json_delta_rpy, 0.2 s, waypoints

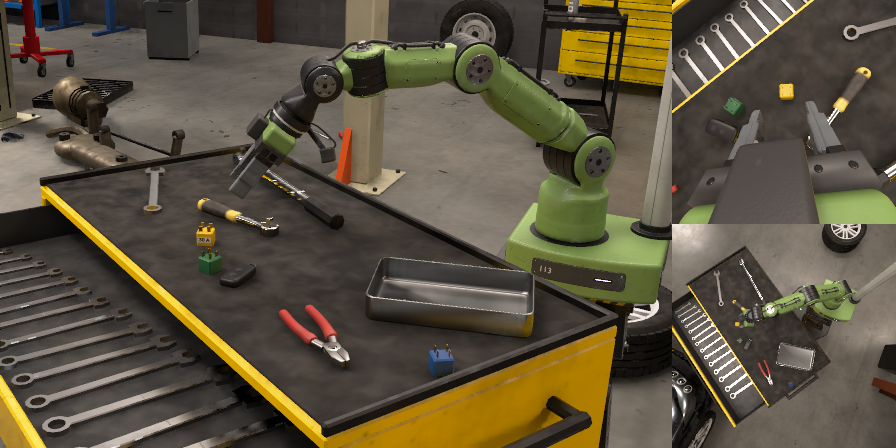R 445 -493 1177, 25 -55 -80, -88 -48 5, 56. Camera 1669 216 1655, -85 -37 -36, -41 91 2

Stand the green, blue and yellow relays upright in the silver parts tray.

{"arm": {"position": {"x": 9.3, "y": -30.8, "z": -30.0}, "rotation": {"roll": -2.8, "pitch": -4.5, "yaw": -7.3}}}
